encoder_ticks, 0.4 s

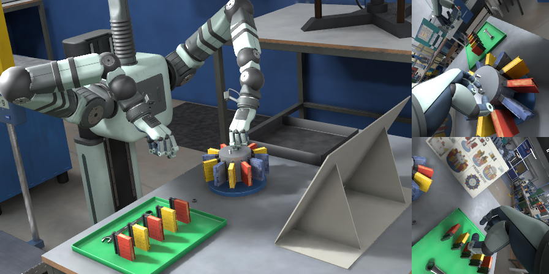R joints 160 60 48 132 71 -3 -22, 428 -273 181, 2 1 -100, 100 -3 2, 13, tips 14 21 90, 14 58 91, 5 36 62, -8 34 55. L joints 135 19 41 107 9 -24 -68, 459 8 103, 0 2 -100, -20 98 2, 13, tips 15 -22 90, 14 -57 92, 6 -37 61, -8 -34 54. Torso joints 597. Base. Camera 1416 -1276 784, -60 71 -37, 79 61 -9
3873,2736,2599,3546,2857,2015,1795,13,14,21,90,14,58,91,5,36,62,-8,34,55,3587,2268,2518,3264,2155,1774,1271,13,15,-22,90,14,-57,92,6,-37,61,-8,-34,54,597,0,0,2048

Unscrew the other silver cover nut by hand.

3874,2736,2600,3547,2858,2014,1795,14,14,21,90,14,58,92,5,37,62,-8,34,55,3487,2126,2455,2966,1977,1277,855,13,15,-21,90,14,-57,92,6,-37,62,-8,-34,56,597,0,0,2048
